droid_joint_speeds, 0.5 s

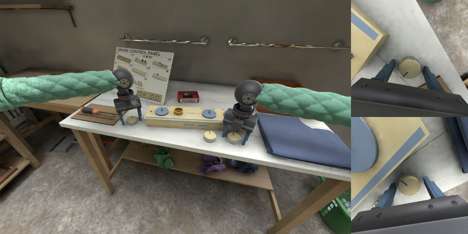R joints 89 56 -87 128 91 -92 -77, 600 -206 16, 0 0 -100, -51 -86 0, 72. L joints 96 57 -96 117 92 -88 -92, 690 266 15, 0 0 -100, -48 88 0, 72. Torso joints 444. Base. Camera 148 7 439, 81 6 -59, 8 -100 0

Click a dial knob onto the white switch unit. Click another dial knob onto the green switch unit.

[0.00, 0.00, 0.00, 0.00, 0.00, 0.00, 0.00, 0.63, 0.00, 0.00, 0.00, 0.00, 0.00, 0.00, 0.00, 0.63, 0.000, 0.000, 0.000, 0.000]
